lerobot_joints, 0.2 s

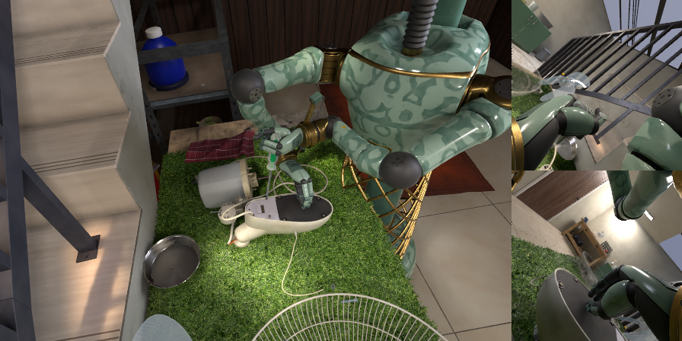R joints 103 18 -12 132 -71 83 -36, 286 -113 100, 37 36 -86, 37 79 48, 5, tips 12 32 104, 18 50 105, 4 50 105. L joints 70 -22 74 97 156 -94 -168, 324 -227 301, 41 -90 13, -91 -41 3, 0, tips 30 -57 88, 15 -31 53, 5 -31 50. Torso joints 473. Camera 730 144 740, -52 -48 -71, -60 79 -10
{"right_j1.pos": 103.0, "right_j2.pos": 17.6, "right_j3.pos": -12.5, "right_j4.pos": 131.8, "right_j5.pos": -70.9, "right_j6.pos": 83.1, "right_j7.pos": -36.3, "right_grip.pos": 6, "right_thumb_x.pos": 12.4, "right_thumb_y.pos": 32.1, "right_thumb_z.pos": 103.7, "right_index_x.pos": 17.7, "right_index_y.pos": 49.5, "right_index_z.pos": 105.1, "right_middle_x.pos": 3.6, "right_middle_y.pos": 49.9, "right_middle_z.pos": 105.2, "left_j1.pos": 70.3, "left_j2.pos": -22.0, "left_j3.pos": 73.7, "left_j4.pos": 96.6, "left_j5.pos": 156.3, "left_j6.pos": -94.1, "left_j7.pos": -168.0, "left_grip.pos": 0, "left_thumb_x.pos": 29.9, "left_thumb_y.pos": -57.1, "left_thumb_z.pos": 87.7, "left_index_x.pos": 15.3, "left_index_y.pos": -31.1, "left_index_z.pos": 52.5, "left_middle_x.pos": 4.6, "left_middle_y.pos": -31.3, "left_middle_z.pos": 50.3, "t1.pos": 473.5}

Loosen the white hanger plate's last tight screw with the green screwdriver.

{"right_j1.pos": 102.1, "right_j2.pos": 17.3, "right_j3.pos": -12.3, "right_j4.pos": 130.9, "right_j5.pos": -70.4, "right_j6.pos": 83.1, "right_j7.pos": -36.0, "right_grip.pos": 34, "right_thumb_x.pos": 13.4, "right_thumb_y.pos": 9.1, "right_thumb_z.pos": 106.7, "right_index_x.pos": 17.7, "right_index_y.pos": 48.7, "right_index_z.pos": 105.0, "right_middle_x.pos": 3.6, "right_middle_y.pos": 50.1, "right_middle_z.pos": 105.3, "left_j1.pos": 69.8, "left_j2.pos": -21.6, "left_j3.pos": 74.1, "left_j4.pos": 97.3, "left_j5.pos": 156.1, "left_j6.pos": -93.9, "left_j7.pos": -167.8, "left_grip.pos": 0, "left_thumb_x.pos": 28.1, "left_thumb_y.pos": -61.2, "left_thumb_z.pos": 84.9, "left_index_x.pos": 16.3, "left_index_y.pos": -34.4, "left_index_z.pos": 48.8, "left_middle_x.pos": 4.6, "left_middle_y.pos": -34.0, "left_middle_z.pos": 47.1, "t1.pos": 471.6}
